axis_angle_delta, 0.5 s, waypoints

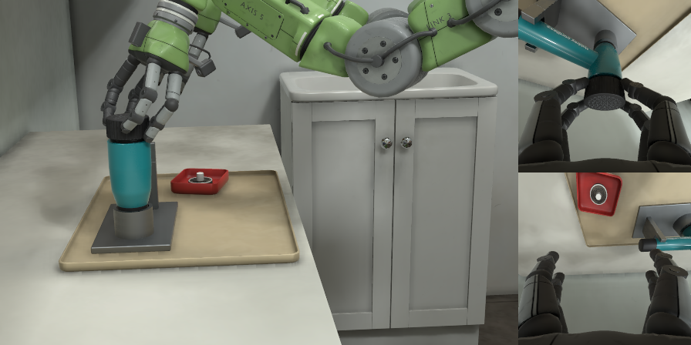R 579 -231 205, 44 -2 -90, 3 100 0, 126, tips 18 -75 147, 18 74 146, -18 74 147, -18 -74 146. L 626 15 173, 42 26 -87, -53 85 0, 42, tips 19 29 146, 18 -29 146, -18 -30 146, -18 30 146. Base. Camera 492 1083 384, -4 -96 -26, -100 5 -2

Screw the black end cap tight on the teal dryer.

right position: 0.0 0.0 0.0; rotation: -0.92 -0.01 -0.40 0.1; thumb: 0.0 0.1 0.0; index: 0.0 0.0 0.0; middle: 0.0 0.0 0.0; ring: 0.0 0.1 0.0
left position: 0.0 0.2 0.1; rotation: 0.00 0.00 -1.00 51.0; gripper: 2.7; thumb: 0.0 -2.6 -1.0; index: 0.0 3.8 -1.6; middle: 0.0 3.8 -1.6; ring: 0.0 -3.8 -1.6
base: 0.0 0.0 0.0
